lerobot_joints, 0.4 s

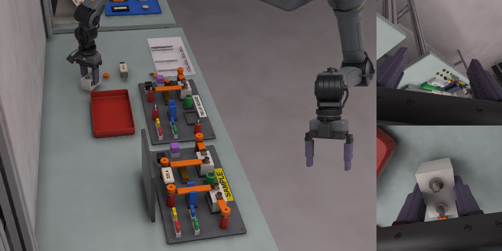R joints 71 53 -123 61 -42 11 -93, 450 -533 43, 0 0 -100, 32 -95 0, 44. L joints -18 15 20 126 17 -89 -16, 363 506 237, 31 41 -86, -26 90 34, 94. Torso joints 626. Base. Camera 1332 897 1098, -57 -55 -61, -72 69 5
{"right_j1.pos": 71.3, "right_j2.pos": 53.2, "right_j3.pos": -123.2, "right_j4.pos": 60.7, "right_j5.pos": -41.8, "right_j6.pos": 10.9, "right_j7.pos": -93.0, "right_grip.pos": 46, "left_j1.pos": -18.4, "left_j2.pos": 15.0, "left_j3.pos": 20.3, "left_j4.pos": 126.3, "left_j5.pos": 16.7, "left_j6.pos": -89.1, "left_j7.pos": -16.1, "left_grip.pos": 100, "t1.pos": 625.8, "forward.pos": 0.0, "left.pos": 0.0, "turn_left.pos": 0.0}

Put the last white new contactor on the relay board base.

{"right_j1.pos": 81.7, "right_j2.pos": 60.9, "right_j3.pos": -124.0, "right_j4.pos": 82.5, "right_j5.pos": -48.6, "right_j6.pos": 0.6, "right_j7.pos": -89.6, "right_grip.pos": 36, "left_j1.pos": -18.5, "left_j2.pos": 15.0, "left_j3.pos": 20.2, "left_j4.pos": 126.2, "left_j5.pos": 16.7, "left_j6.pos": -88.9, "left_j7.pos": -16.1, "left_grip.pos": 100, "t1.pos": 627.1, "forward.pos": 0.1, "left.pos": 0.1, "turn_left.pos": 0.0}
